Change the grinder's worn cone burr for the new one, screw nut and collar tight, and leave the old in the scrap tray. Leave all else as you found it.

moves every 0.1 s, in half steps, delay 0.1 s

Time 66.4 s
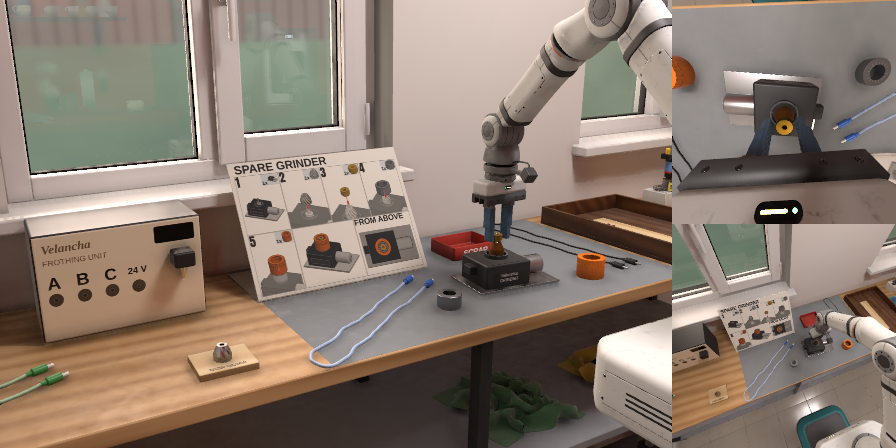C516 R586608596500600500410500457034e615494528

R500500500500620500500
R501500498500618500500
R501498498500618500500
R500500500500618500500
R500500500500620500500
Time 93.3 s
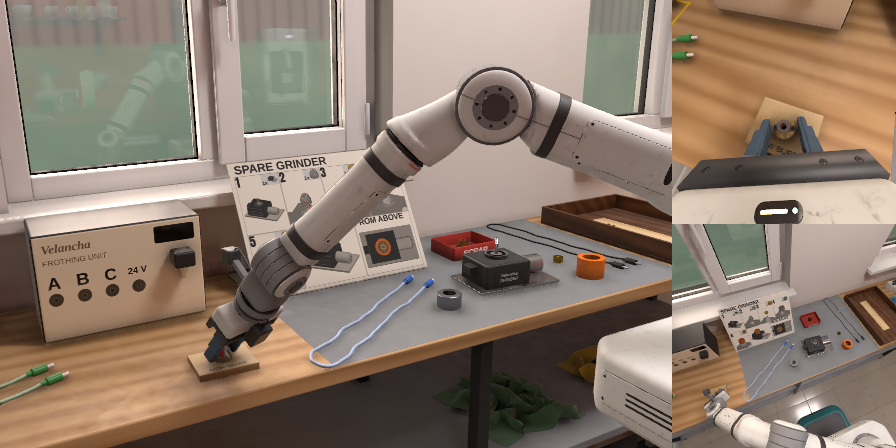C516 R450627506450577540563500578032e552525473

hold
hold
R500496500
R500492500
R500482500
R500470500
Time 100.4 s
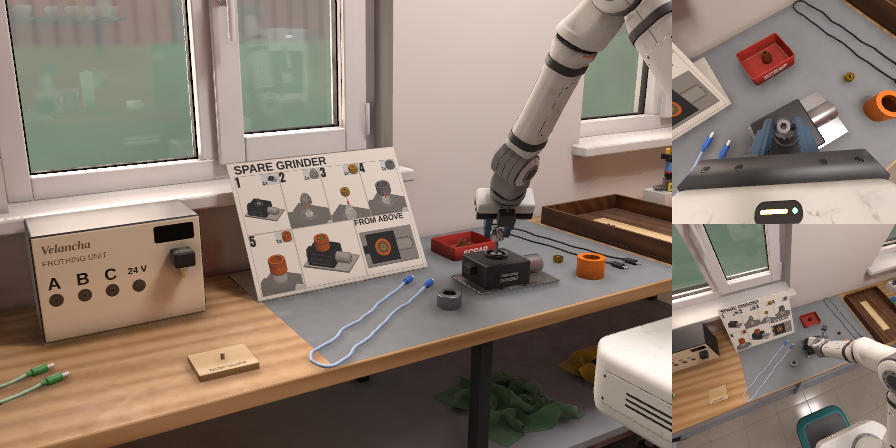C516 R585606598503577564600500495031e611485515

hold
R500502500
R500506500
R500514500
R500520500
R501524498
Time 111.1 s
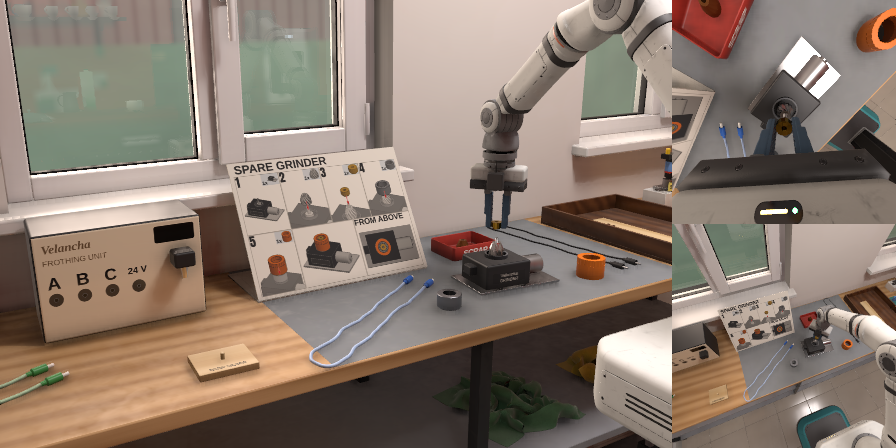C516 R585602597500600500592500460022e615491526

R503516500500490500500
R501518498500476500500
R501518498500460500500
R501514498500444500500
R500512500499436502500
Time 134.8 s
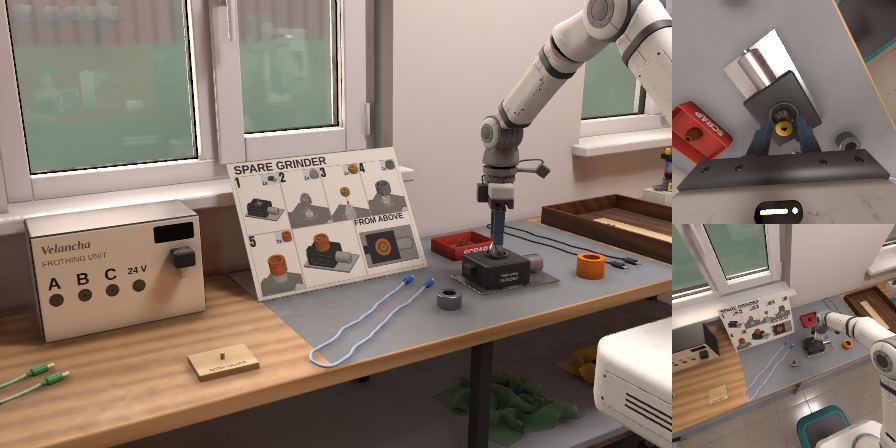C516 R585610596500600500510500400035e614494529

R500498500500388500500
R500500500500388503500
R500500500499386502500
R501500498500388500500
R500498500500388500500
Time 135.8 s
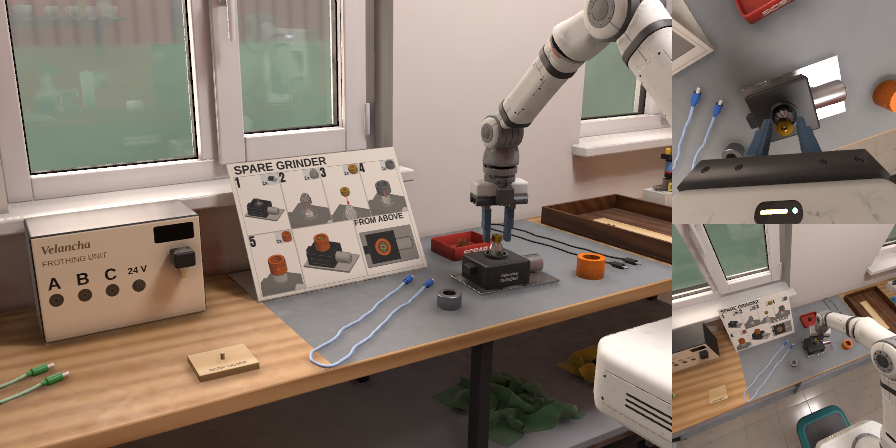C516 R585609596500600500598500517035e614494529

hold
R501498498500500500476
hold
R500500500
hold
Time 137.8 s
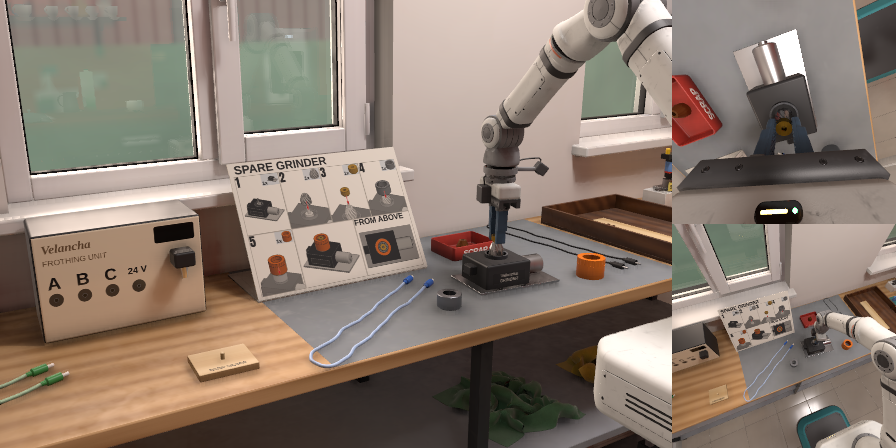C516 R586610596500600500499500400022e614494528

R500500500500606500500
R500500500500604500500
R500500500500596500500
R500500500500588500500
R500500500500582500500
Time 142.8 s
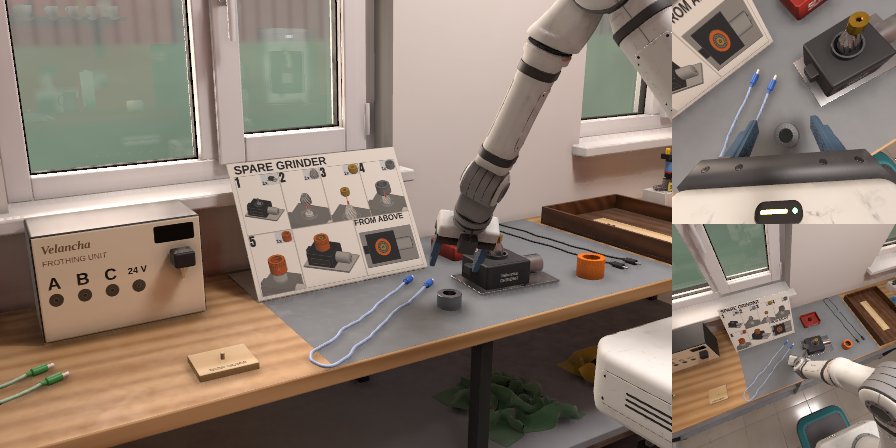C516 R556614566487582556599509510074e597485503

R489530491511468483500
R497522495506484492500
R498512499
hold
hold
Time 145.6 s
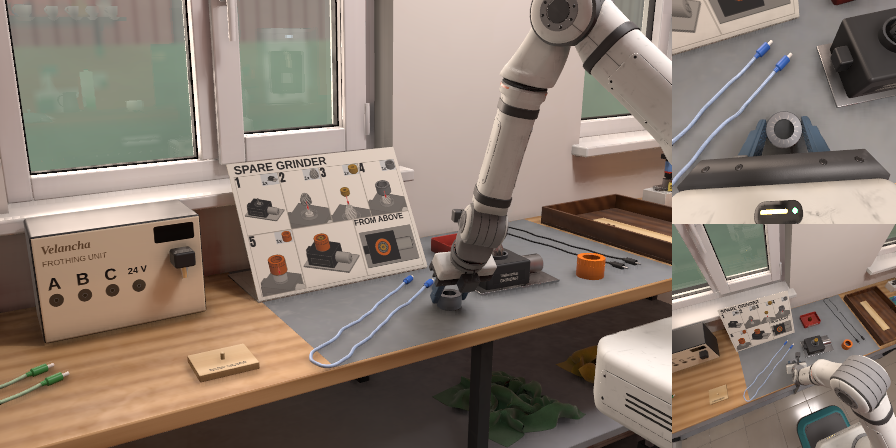C516 R554629565484580558597500526048e588495510

R500496500
R500492500
R500482500
R500472500
R500464500
R500460500
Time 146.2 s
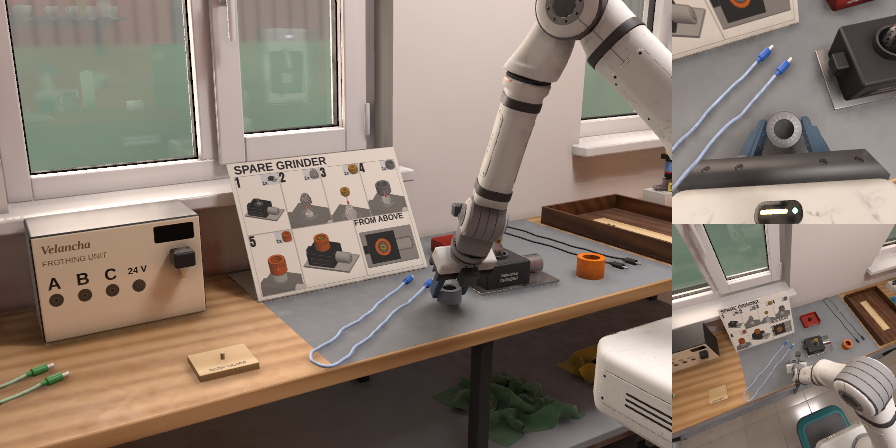C516 R554625565484580558597500526048e589493508

R500464500
R500474500
R500486500
hold
hold
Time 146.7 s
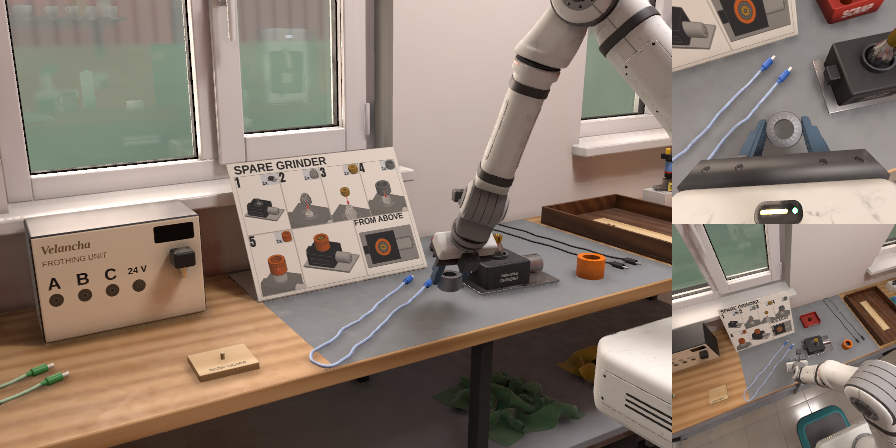C516 R554619565484580558597500526048e593488505

hold
R500492500
R503482502
R513464513500504500500
R524448524500508500500
R539434541500512500500
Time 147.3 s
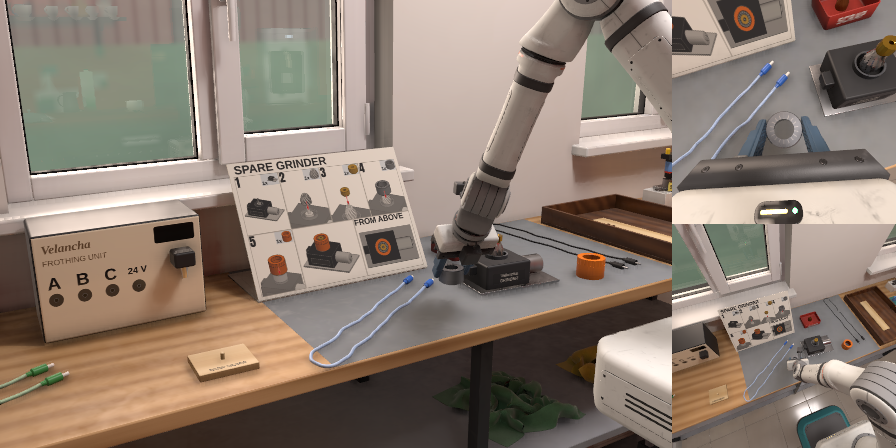C516 R556614567486580559597500524048e595486504

R553428552500516500500
R563432565500518500500
R568440569500520500500
R573458575501522498500
R576474578501522498500
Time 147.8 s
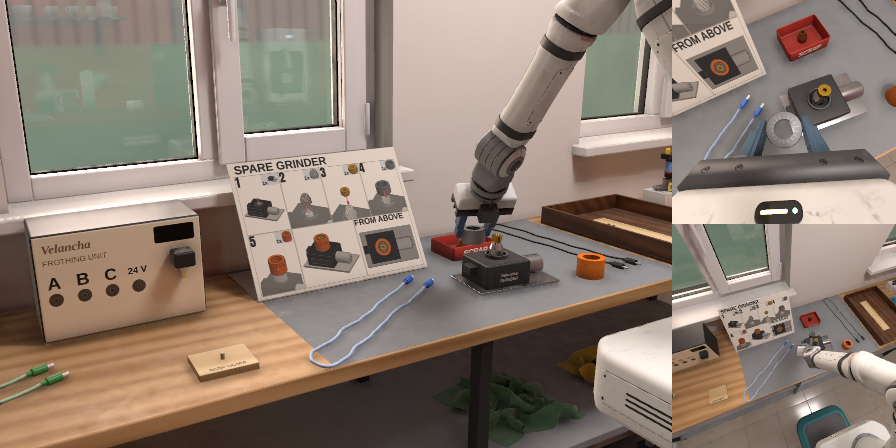C516 R572598583495580560600500508048e611478503

R571492571500520500500
R561502561500516500500
R542508541503512500500
R524510524503508500500
R510506510
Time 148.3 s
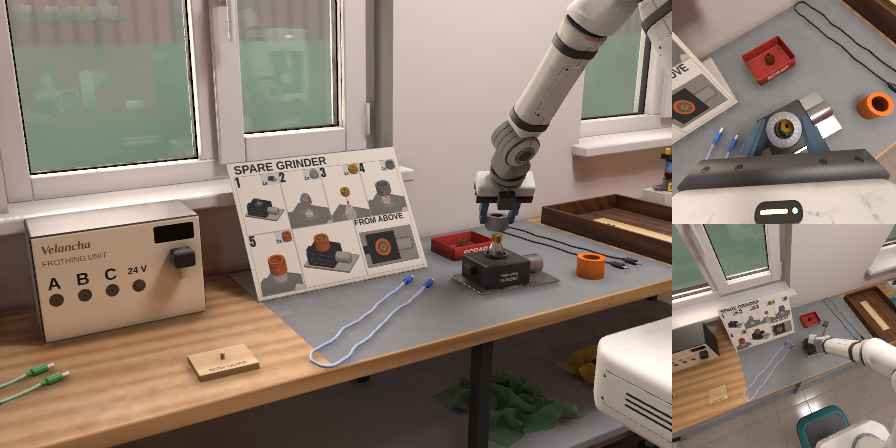C516 R585598596503580560600500495048e614480509

hold
hold
hold
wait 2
R500502500
R500506503
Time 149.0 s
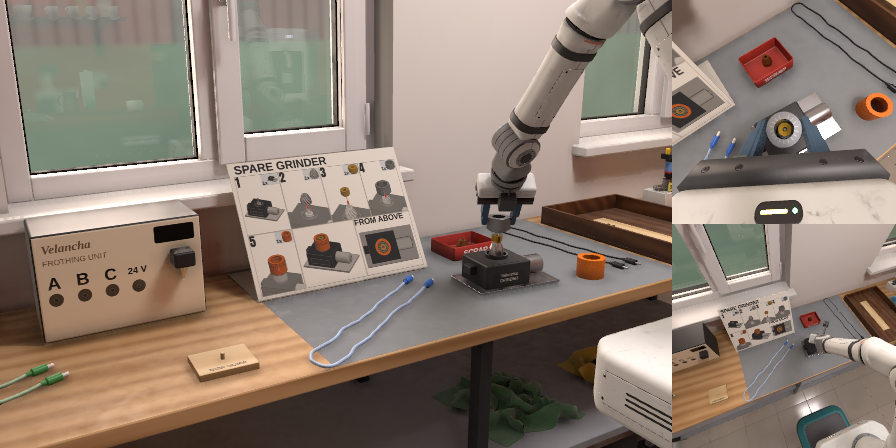C516 R586599597503580561600500495048e614481511

R499512504
R499518504
R500524503
R502528501
R500528500
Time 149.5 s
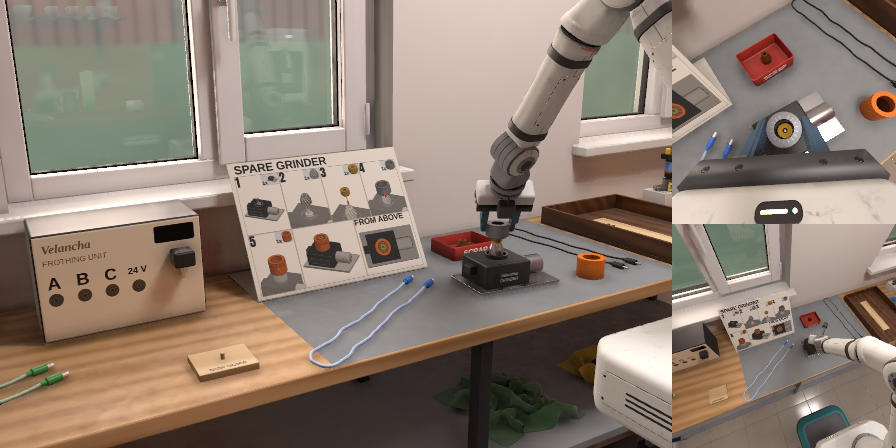C516 R585603598503580561600500495048e613483513

R498528499
R498528499
R501526498
R501524498
R501520498
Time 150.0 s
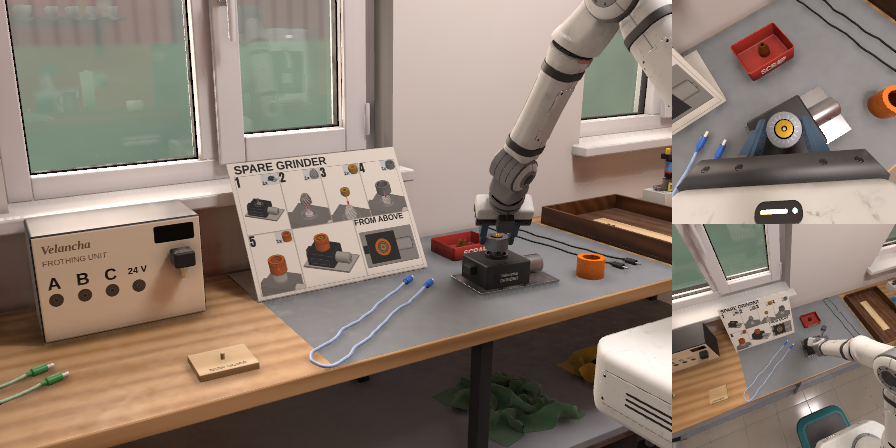C516 R585611598503580561600500495048e610488518

R500514500
R501508498
R500504500
hold
hold
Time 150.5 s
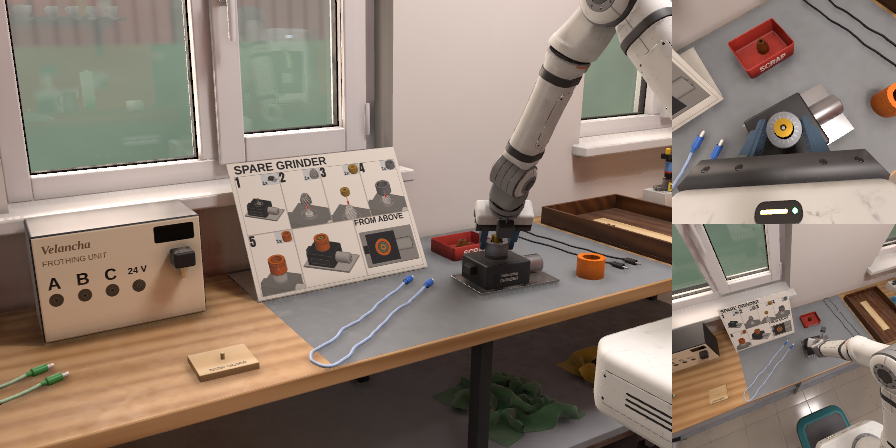C516 R585613598503579561600500494048e609488519

R500506500498500499520
hold
hold
hold
hold
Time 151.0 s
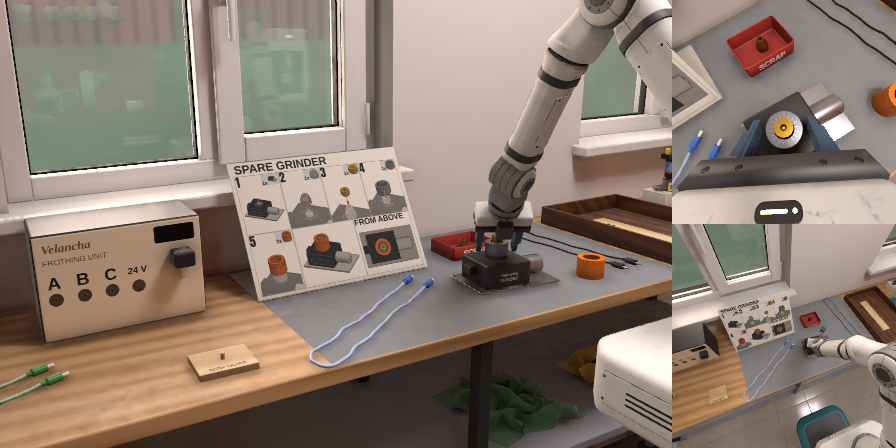C516 R585614598504580560600499494068e609489520

hold
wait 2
R501492498
R500484500
R500468500
R503458500500500500515
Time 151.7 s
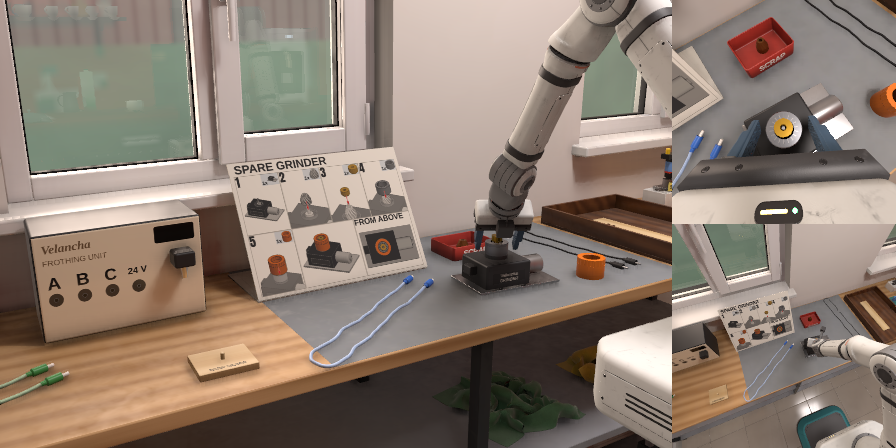C516 R585612598504580560600499495068e609488519

R514450501497502500500
R529452502491504498500
R552462508484504498500
R571478510476506499500
R590494512470508499500
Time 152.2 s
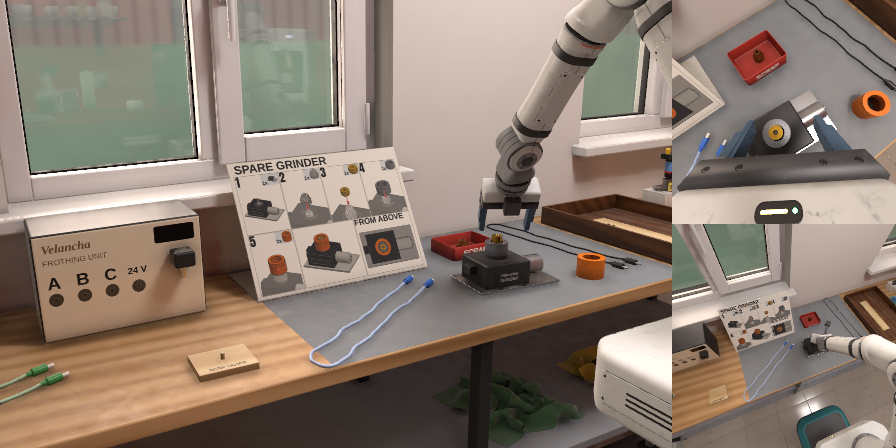C516 R591602599506583555600498493083e616482513

R601508511466508498500
R604520511464508500500
R602528509463508504500
R599534510464508507500
R598536511465506508500
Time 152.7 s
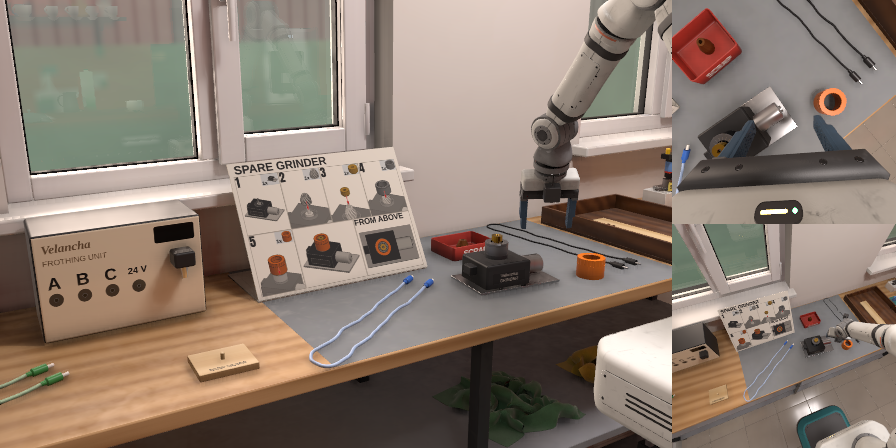C516 R615604602508595529599496486083e628483520

R592538509468506508500
R583540507473506509500
R565538505478504508500
R548536504485502506500
R526530503492502501500
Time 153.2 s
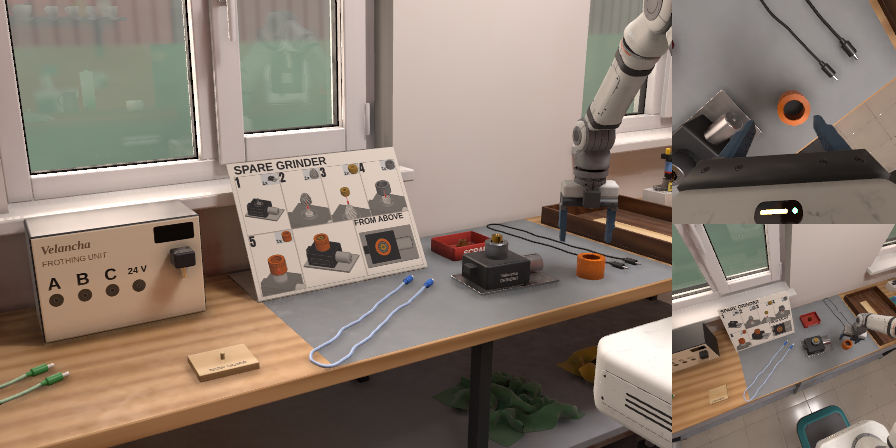C516 R638614604501600502598500482083e641494535

R510520500497502500500
R500510500
hold
hold
R500500500
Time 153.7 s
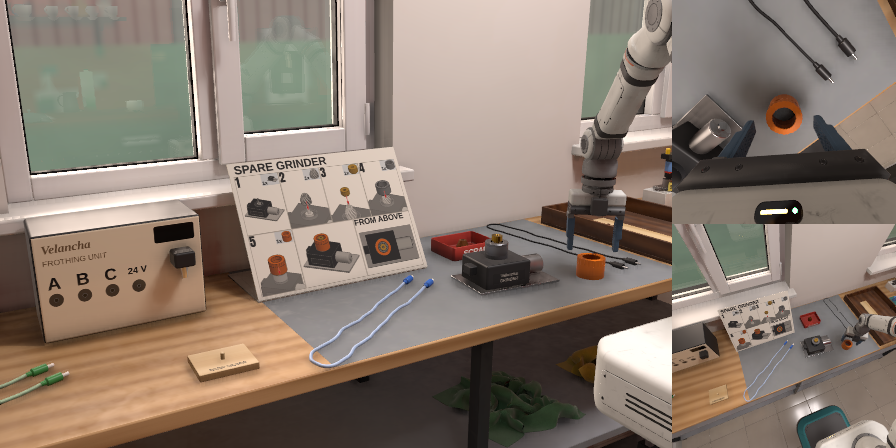C516 R640618604500600500598500481083e641496536

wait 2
R500502500
R500506500
R500514500
R501522498
R501528498
R500532500
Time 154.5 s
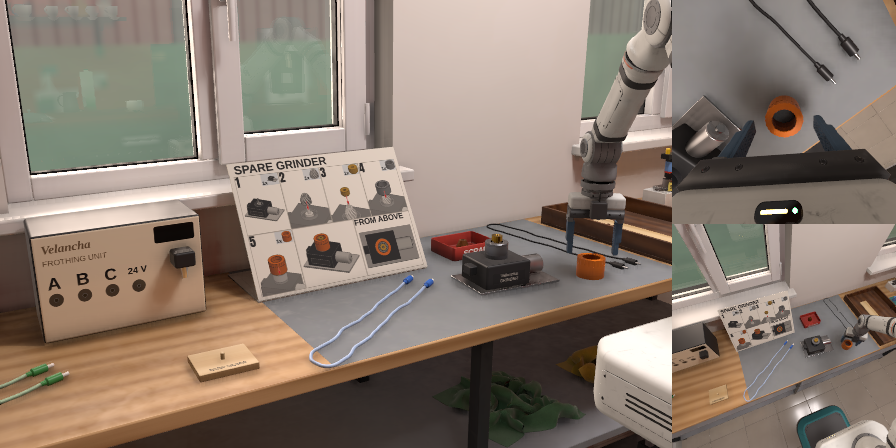C516 R640621604500600500598500481083e641497538

R500530500
R500526500
R500516500
R500510500
hold
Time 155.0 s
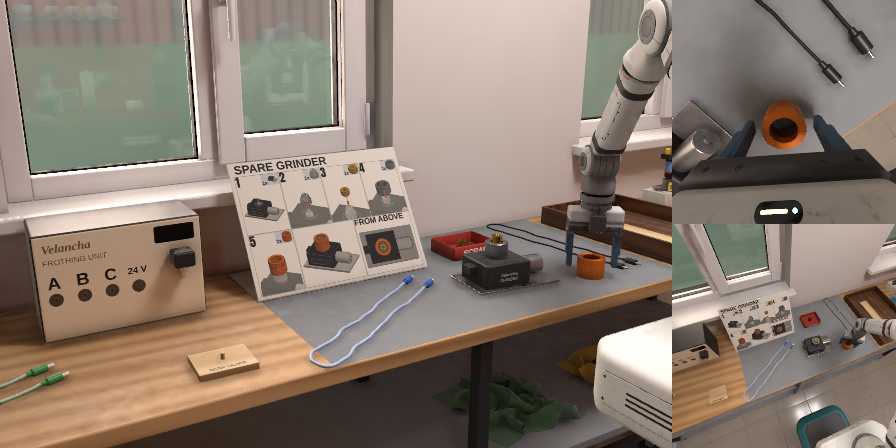C516 R640628604500600500598500481083e641501541

hold
R500500500500498500464
hold
hold
hold
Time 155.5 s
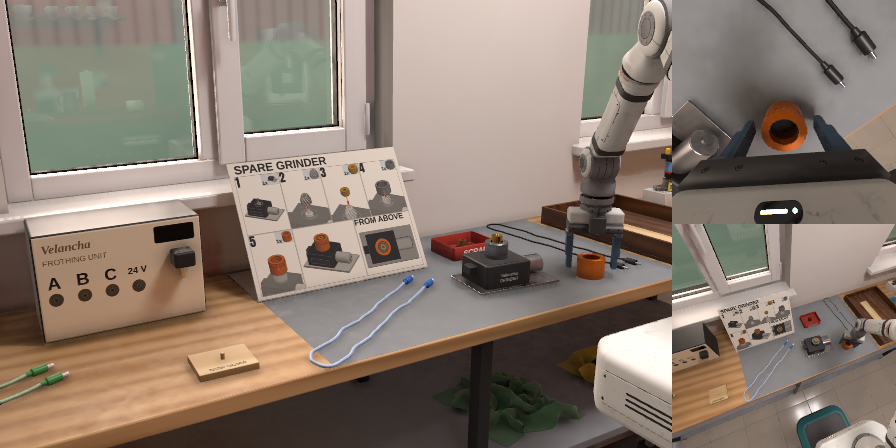C516 R640628604500600500598500482077e641502541

hold
hold
hold
hold
R501498498
R501494498
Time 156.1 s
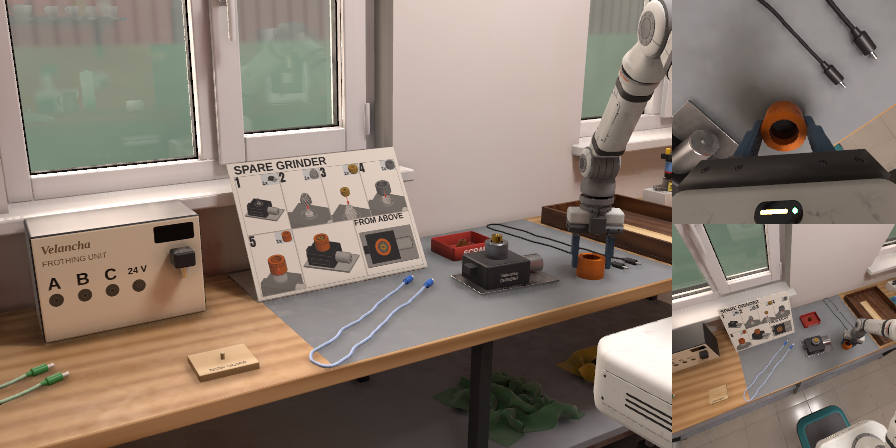C516 R640628604500600500598500482057e641502541

R500488500
R500478500
R500468500
R500462500
R500462500
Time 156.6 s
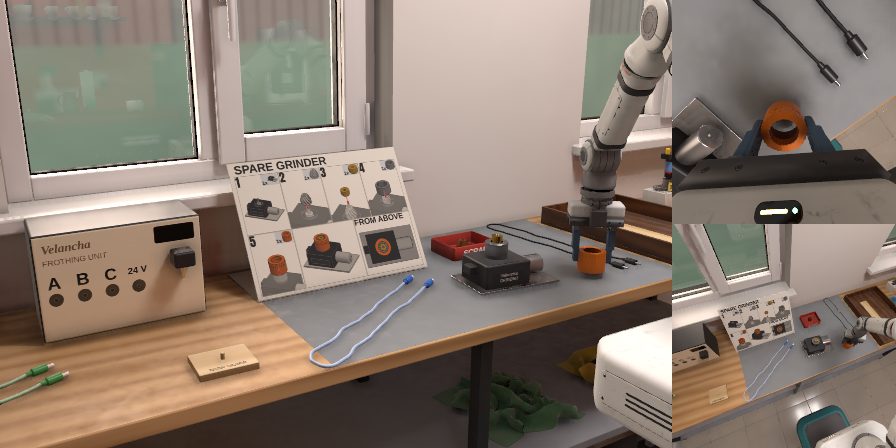C516 R640623604500600500598500482057e641499539

R500472500
R500480500
hold
hold
hold
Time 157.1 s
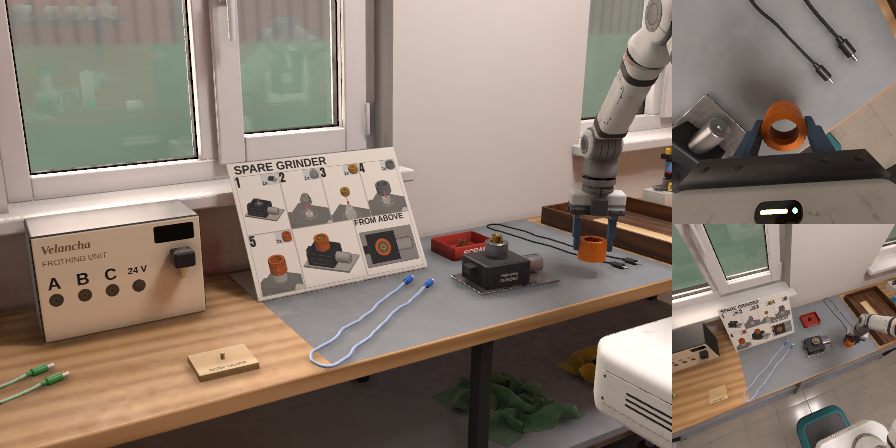C516 R640618604500600500598500482057e641496536

R498492499
R495482496
R482468491500498500500
R466458486500494500500
R442450477500488500500
R425444469500484500500
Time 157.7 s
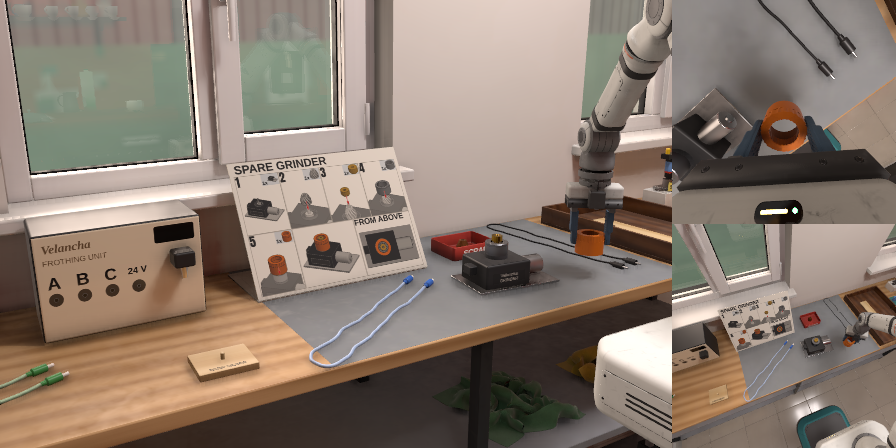C516 R637613603500600500599500483057e640493533

R412444463500480500500
R406446461499478502500
R401452460499478502500
R400460459499478502500
R398472458500476500500
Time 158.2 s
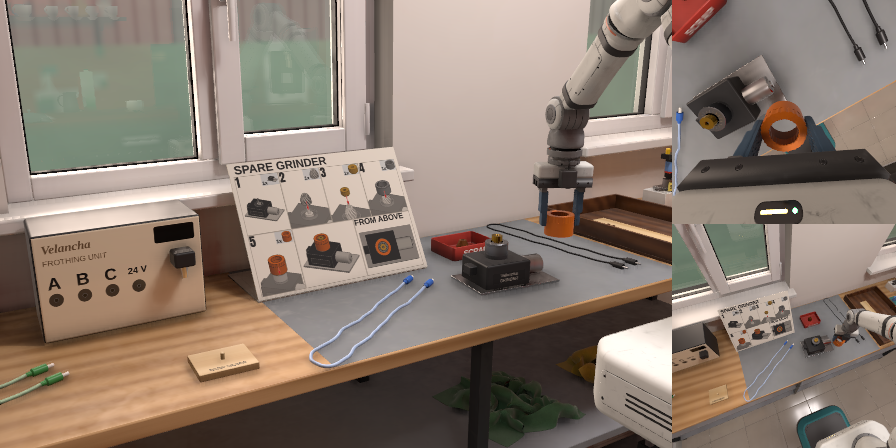C516 R615600594500600500600500500057e630484522

R401484457500476500500
R409496461499478502500
R424506468499482502500
R448512479499488502500
R470512486500494500500
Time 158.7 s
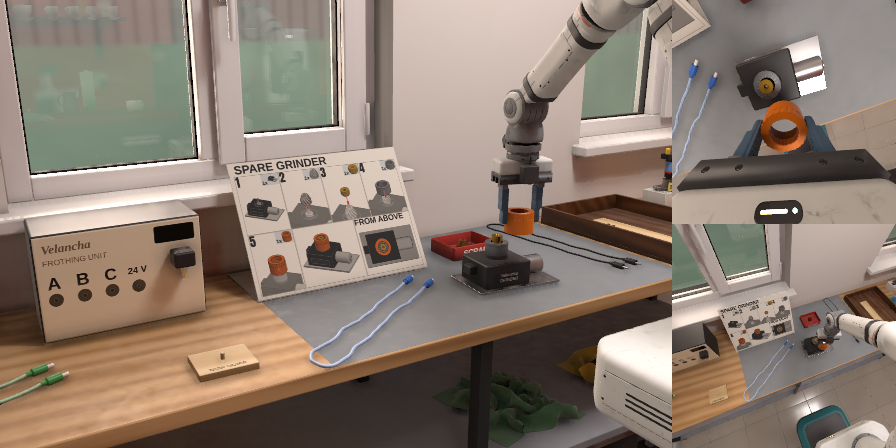C516 R592596584500600500598500519057e621482516

hold
R497502498
hold
hold
hold
R500498510
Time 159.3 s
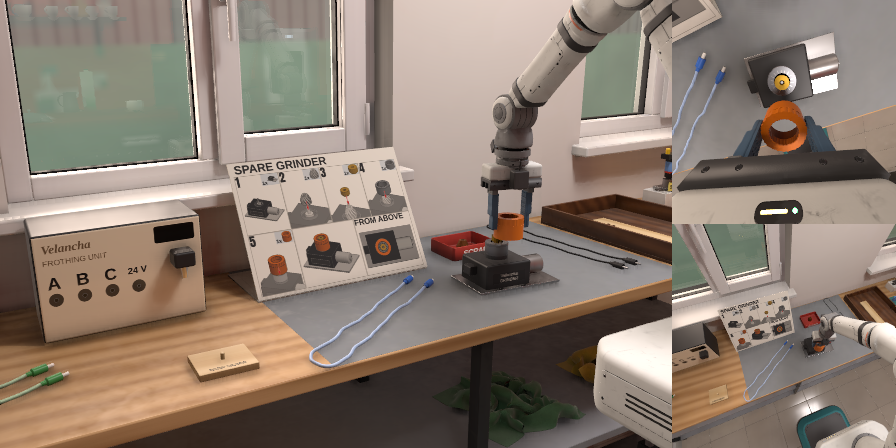C516 R588598583500600500598500522057e619483516

R497500520
R493502538
R490502551500502500500
R491506554500504500500
R491510547
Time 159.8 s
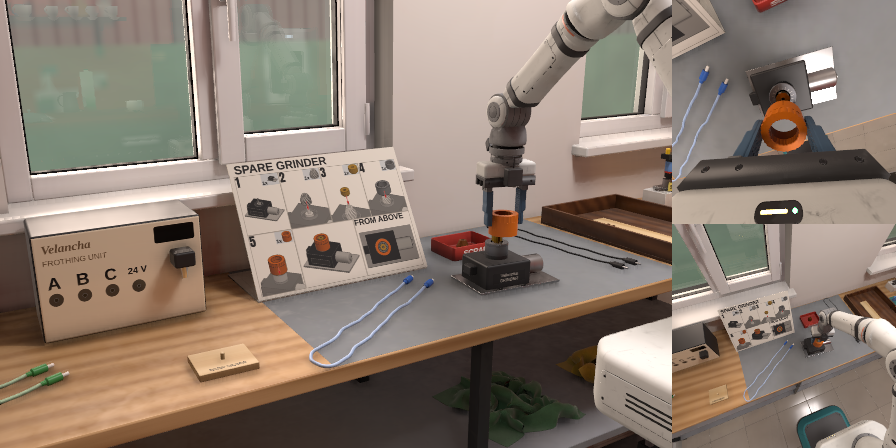C516 R587598591500600500598500521057e617486520

R493518528
R497522513
R499526504
R500524500
R500520500
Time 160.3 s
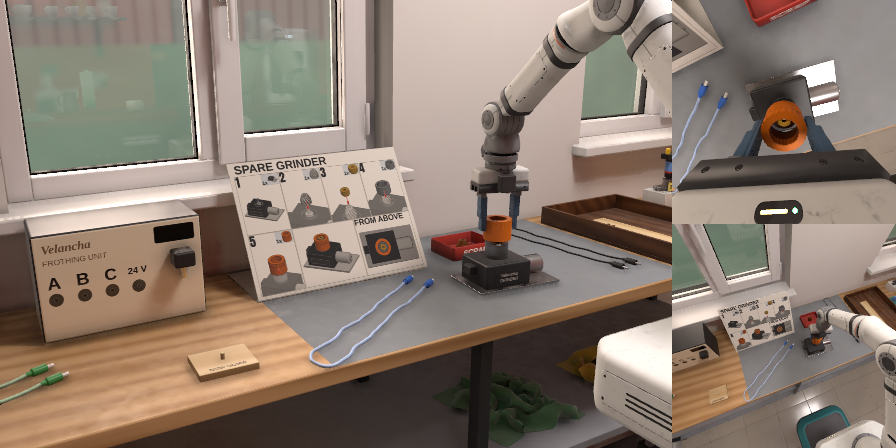C516 R585604596500600500598500520057e615492527

R500514500
hold
hold
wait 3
R501502498
R501506498
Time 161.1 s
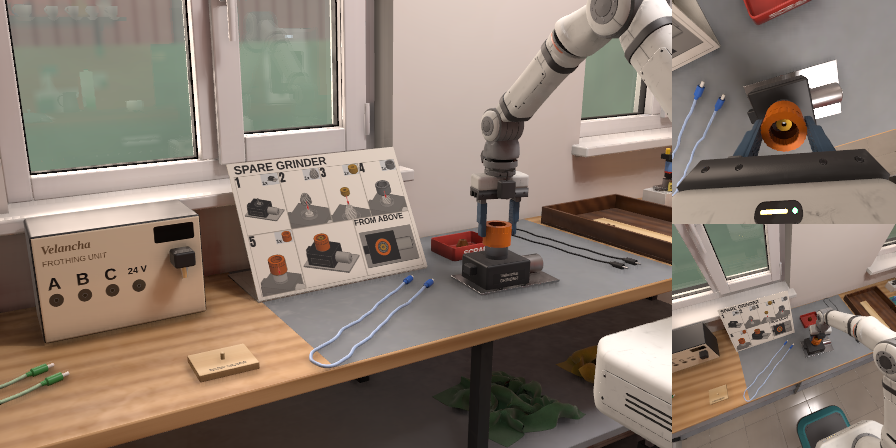C516 R585606596500600500598500520057e615493527

R500514500
R500520500
R500520500
R500518500
R500512500
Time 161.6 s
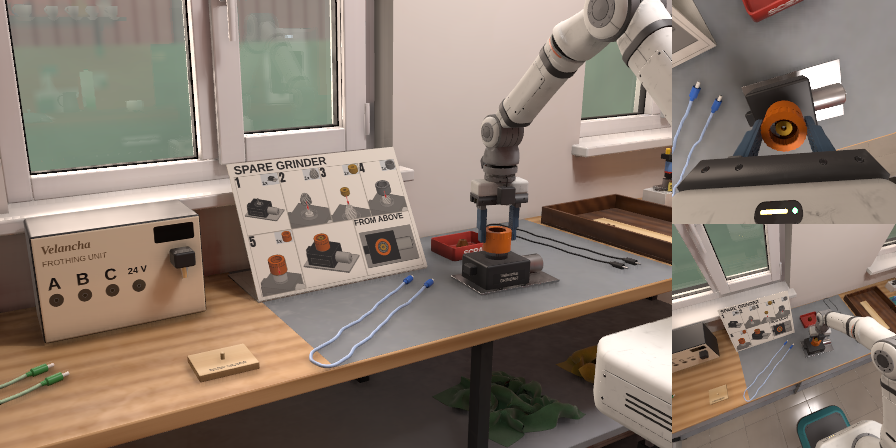C516 R586610596500600500598500520057e614494529

R500508500
R500504500
hold
hold
R500502500500526500500
R501502498500554500500
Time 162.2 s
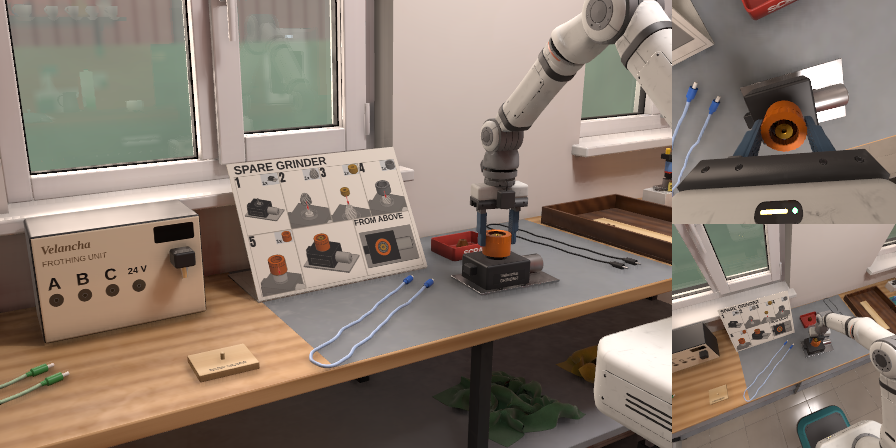C516 R585611596500600500598500519057e614495529

R501502498500584500500
R500502497500602500500
R500502497500612500500
R498502499500612500500
R498502499500612500500
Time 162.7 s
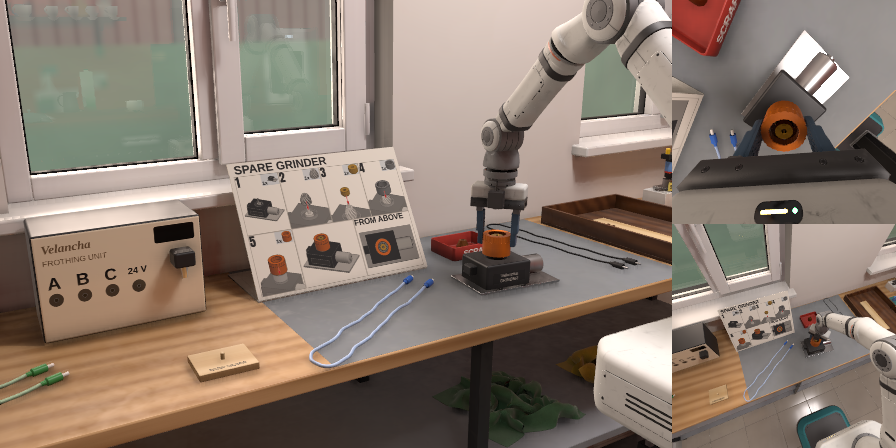C516 R586611596500600500588500452057e614495529

R498502499500614500500
R498502499498614499500
R498502499498614499500
R498502499498612499500
R498502499498612499500
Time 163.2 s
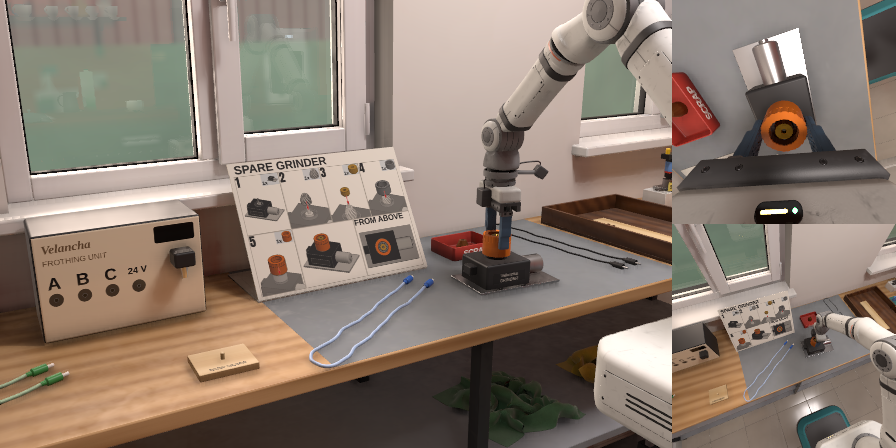C516 R586611596500600500500500400057e614495529

R498502499498612499500
R498500499498614499500
R498500499498614499500
R500500500497612500500
R500500500499612502500
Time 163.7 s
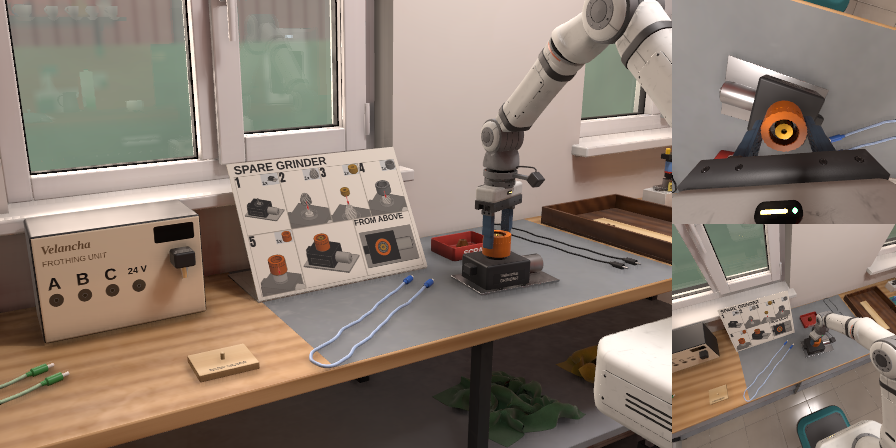C516 R586611596500600501417500444057e614495529

R500500500499612502500
R500500500499612502500
R500500500499612502500
R500500500499612502500
R500500500499614502500
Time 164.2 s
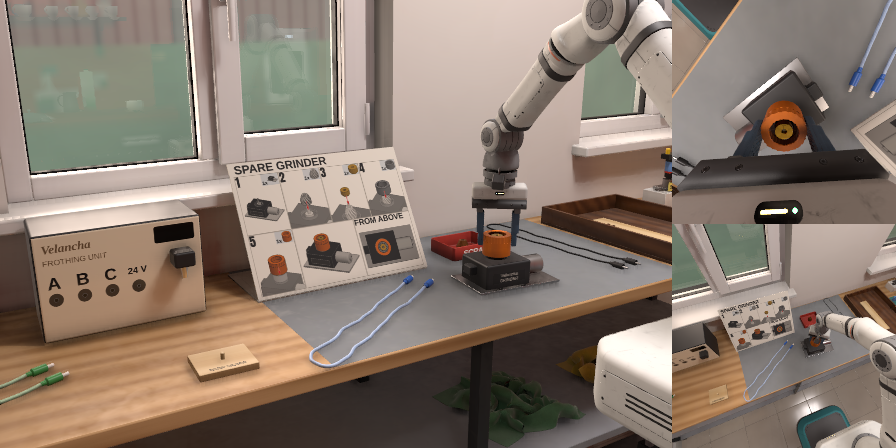C516 R586611596500600500404500527057e614495529

R500500500499614502500
R500500500499612502500
R500500500499612502500
R500500500500612500500
R500500500500612500500
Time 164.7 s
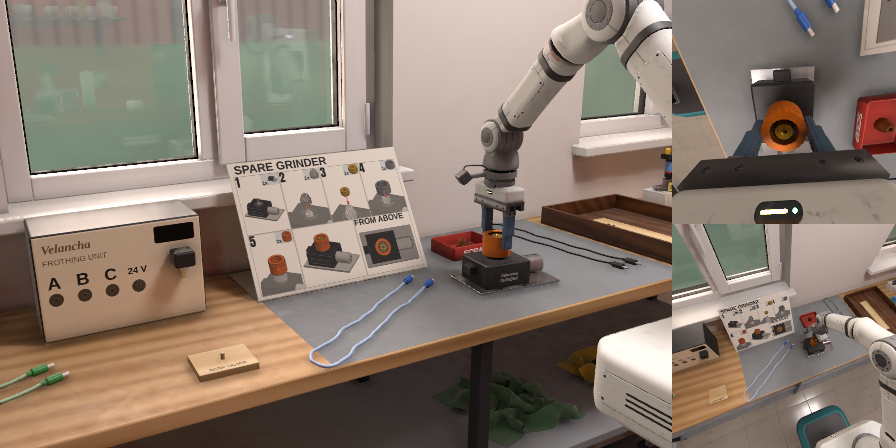C516 R585611596500600500477500597057e614495529

R500500500500612500500
R501500498500612500500
R501500498500608500500
R501500498500590500500
R501500498500568500500
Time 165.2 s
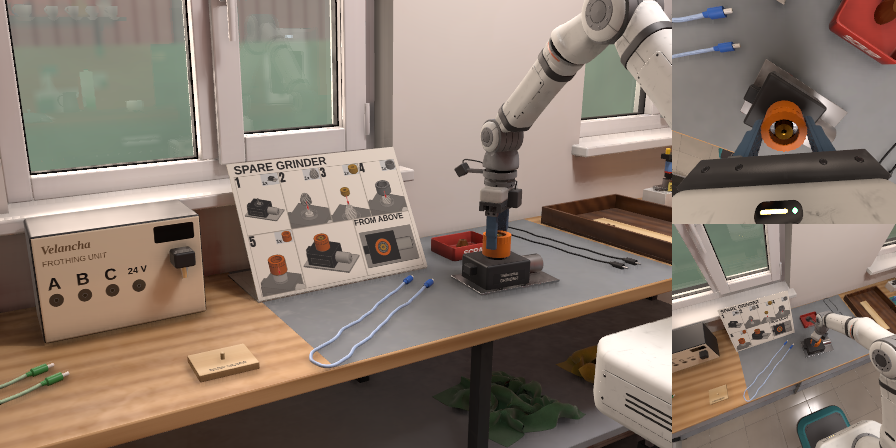C516 R585612596500600500559500581057e614495529

R501500498500538500500
hold
hold
hold
R501500498500500500514
R501500498500500500513
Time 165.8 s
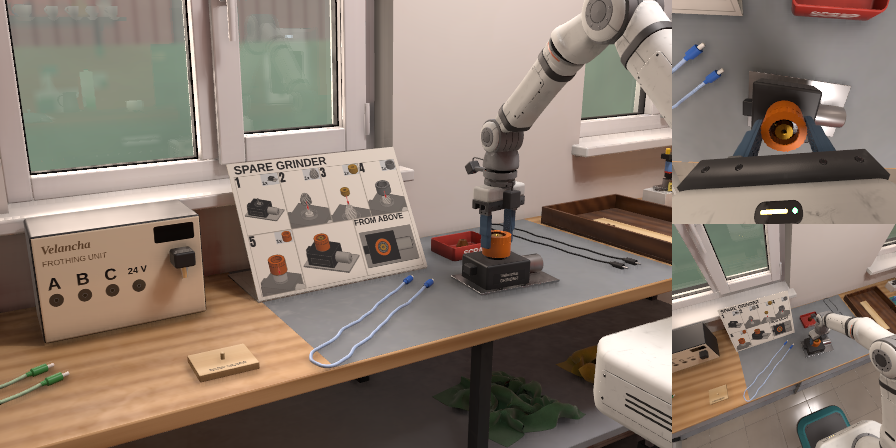C516 R585612596500600500582500558057e614495529

hold
hold
hold
hold
R498498499500484500500
R498498499500460500500
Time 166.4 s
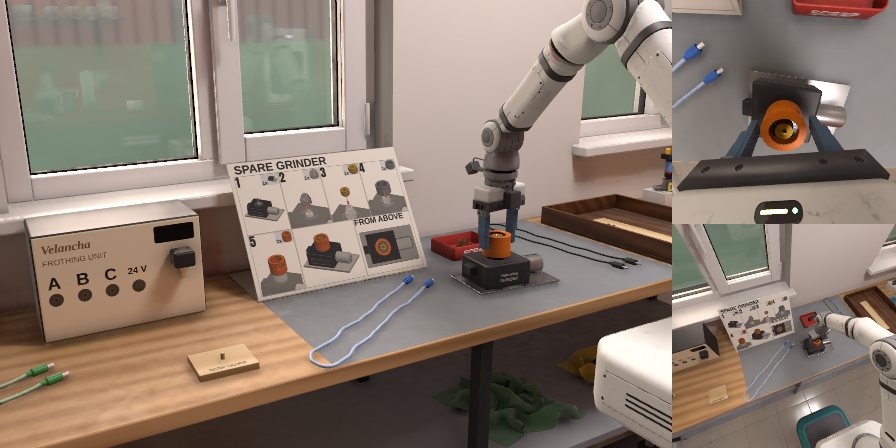C516 R586612596500600500581500558070e614495529

R500500500500430500500
R500500500500406500500
R500500500500392500500
R500498500499386502500
R500500500499386502500
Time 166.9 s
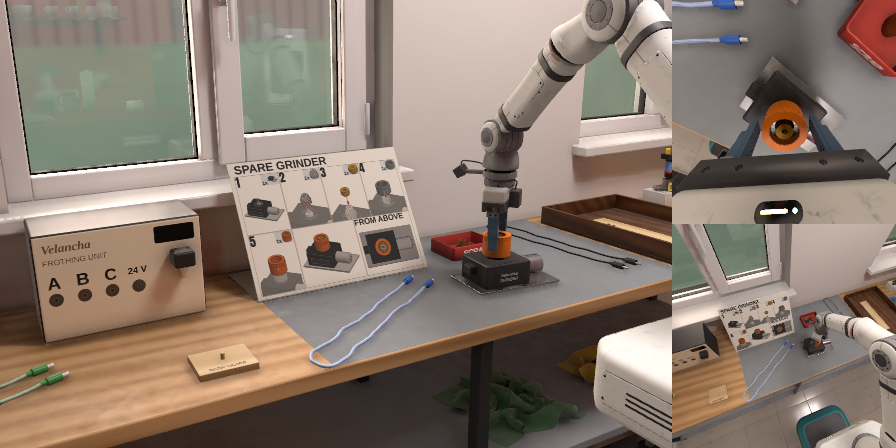C516 R585612596500600500523500597070e614495529

R502500501500386500500
R500500500502386501500
R500498500502386501500
R500500500500386500500
R500500500500386500500
